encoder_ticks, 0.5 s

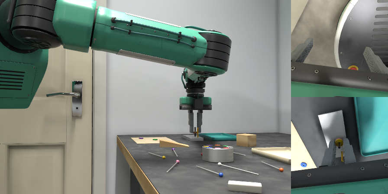R joints 79 37 -82 76 -99 89 -8, 698 -255 888, 0 0 -100, 73 -68 0, 17. L joints -44 11 -9 94 0 -43 2, 84 263 405, 9 0 -100, -21 -98 -2, 110. Torso joints 609. Camera -268 -837 979, 76 65 3, 65 -76 0
2946,2466,1111,2918,926,3057,1960,17,1542,2175,1940,3113,2048,1559,2073,110,609

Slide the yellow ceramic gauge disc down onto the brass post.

2967,2480,1121,2938,939,3085,1965,11,1542,2175,1940,3113,2048,1559,2073,110,609
